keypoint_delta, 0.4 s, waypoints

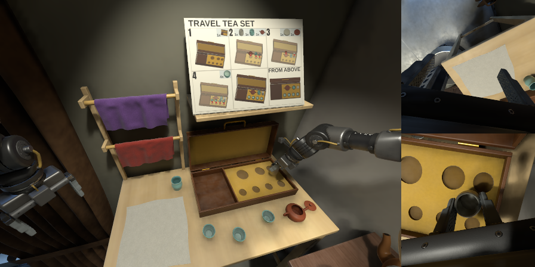R 384 591 528, -22 93 30, 82 0 58, 39. L -405 420 219, -1 100 0, 45 0 89, 110. Base. Head -14 35. Camera 681, 0 58 81, 100 0 0

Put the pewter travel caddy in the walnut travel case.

R509511530504500504497500497 L500500500 E503499
